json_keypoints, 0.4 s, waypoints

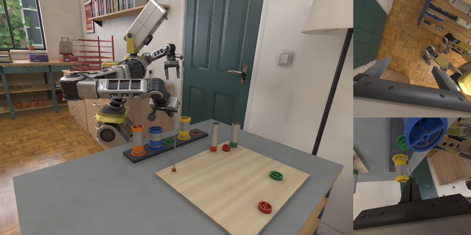R 226 -361 152, 33 67 -67, -90 44 0, 2. L 299 295 226, 11 -13 -98, -74 -68 0, 110. Base. Camera 145 -1204 427, 12 94 -32, 99 -11 4
{"right": {"points": [186.9, -440.9, 232.4, 236.4, -365.7, 152.3, 216.5, -356.0, 152.2]}, "left": {"points": [285.0, 310.4, 344.6, 250.8, 250.8, 226.7, 346.5, 338.8, 226.1]}, "base": [0.0, 0.0, 0.000]}

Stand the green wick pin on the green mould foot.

{"right": {"points": [186.9, -440.8, 225.9, 235.4, -365.2, 145.6, 217.4, -356.4, 145.5]}, "left": {"points": [284.4, 310.7, 344.4, 250.6, 251.0, 226.5, 346.7, 338.5, 226.3]}}
